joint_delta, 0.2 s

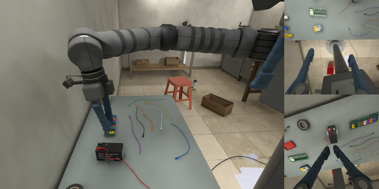R joints 94 30 -94 62 -119 117 -167, 635 -239 168, -14 5 -99, -34 -94 0, 13. L joints 114 23 -78 116 -102 122 -148, 339 27 359, 0 0 -100, -40 -91 0, 124. Camera 656 181 492, -27 -84 -46, -95 31 1

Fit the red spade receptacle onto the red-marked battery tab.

R508506500516502512505500
